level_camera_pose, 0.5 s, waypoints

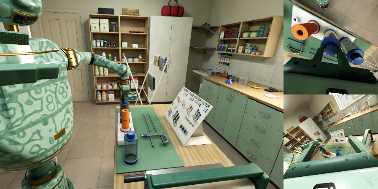R -173 19 246, 62 7 78, 71 36 -60, 110. L -115 386 979, 0 100 2, -36 -2 93, 39. Base. Camera 608, 1 33 94, 100 -2 0
R457505312562507578571536440110 L471597495500600502464498593039 B500500500

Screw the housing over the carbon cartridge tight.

L471597495499600502566499575034
